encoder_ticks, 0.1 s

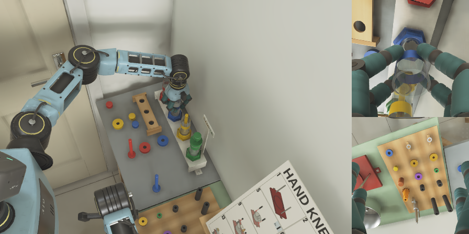R joints 92 13 -82 119 96 -97 17, 284 28 282, 0 0 -100, 0 100 0, 112, tips 19 -66 131, 19 66 131, -19 66 131, -19 -66 131. L joints 72 70 -84 69 -92 77 28, 484 514 124, 0 0 -100, 88 47 0, 13, tips 21 14 129, 19 -15 130, -19 -13 129, -19 16 130. Torso joints 742. Base. Camera 359 -248 1308, 9 51 -85, 100 -8 5
3096,2193,1120,3405,3142,947,2242,112,19,-66,131,19,66,131,-19,66,131,-19,-66,131,2862,2842,1091,2838,1003,2921,2361,13,21,14,129,19,-15,130,-19,-13,129,-19,16,130,742,0,0,2048

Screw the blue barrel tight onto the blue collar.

3096,2193,1120,3406,3143,947,2243,112,19,-66,131,19,66,131,-19,66,131,-19,-66,131,2860,2841,1090,2835,1003,2920,2360,31,19,25,131,19,-24,131,-19,-25,131,-19,25,131,742,0,0,2048
